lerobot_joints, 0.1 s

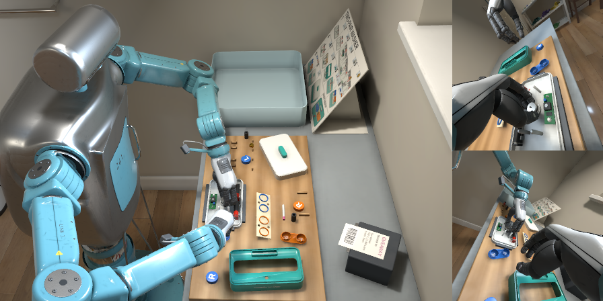R joints 119 72 -127 121 124 -29 -42, 419 -203 130, 0 24 -97, 43 87 22, 19, tips 15 29 124, 24 64 125, 7 64 125. L joints 67 30 -79 116 50 -61 24, 416 -4 48, -2 -1 -100, -49 87 0, 15, tips 15 -31 124, 23 -62 126, 6 -60 125. Torso joints 267. Base. Camera 513 -891 1067, -7 73 -68, 100 5 -5
{"right_j1.pos": 118.7, "right_j2.pos": 72.4, "right_j3.pos": -127.4, "right_j4.pos": 120.7, "right_j5.pos": 124.1, "right_j6.pos": -28.9, "right_j7.pos": -42.3, "right_grip.pos": 20, "right_thumb_x.pos": 15.4, "right_thumb_y.pos": 29.4, "right_thumb_z.pos": 124.2, "right_index_x.pos": 23.8, "right_index_y.pos": 63.7, "right_index_z.pos": 125.1, "right_middle_x.pos": 6.6, "right_middle_y.pos": 63.8, "right_middle_z.pos": 125.2, "left_j1.pos": 67.4, "left_j2.pos": 30.1, "left_j3.pos": -79.2, "left_j4.pos": 115.6, "left_j5.pos": 49.6, "left_j6.pos": -61.4, "left_j7.pos": 23.9, "left_grip.pos": 16, "left_thumb_x.pos": 14.9, "left_thumb_y.pos": -30.6, "left_thumb_z.pos": 124.1, "left_index_x.pos": 23.5, "left_index_y.pos": -61.5, "left_index_z.pos": 125.6, "left_middle_x.pos": 6.0, "left_middle_y.pos": -59.7, "left_middle_z.pos": 124.7, "t1.pos": 267.5, "forward.pos": 0.0, "left.pos": 0.0, "turn_left.pos": 0.0}

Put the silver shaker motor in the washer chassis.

{"right_j1.pos": 118.7, "right_j2.pos": 72.4, "right_j3.pos": -127.4, "right_j4.pos": 120.6, "right_j5.pos": 124.2, "right_j6.pos": -28.9, "right_j7.pos": -42.4, "right_grip.pos": 20, "right_thumb_x.pos": 15.5, "right_thumb_y.pos": 29.4, "right_thumb_z.pos": 124.2, "right_index_x.pos": 23.8, "right_index_y.pos": 63.0, "right_index_z.pos": 125.1, "right_middle_x.pos": 6.5, "right_middle_y.pos": 63.3, "right_middle_z.pos": 125.2, "left_j1.pos": 67.4, "left_j2.pos": 30.1, "left_j3.pos": -79.3, "left_j4.pos": 115.4, "left_j5.pos": 49.6, "left_j6.pos": -61.4, "left_j7.pos": 23.8, "left_grip.pos": 1, "left_thumb_x.pos": 15.4, "left_thumb_y.pos": -33.6, "left_thumb_z.pos": 123.1, "left_index_x.pos": 23.6, "left_index_y.pos": -60.0, "left_index_z.pos": 125.1, "left_middle_x.pos": 6.0, "left_middle_y.pos": -58.7, "left_middle_z.pos": 124.2, "t1.pos": 267.4, "forward.pos": 0.0, "left.pos": -0.1, "turn_left.pos": 0.0}
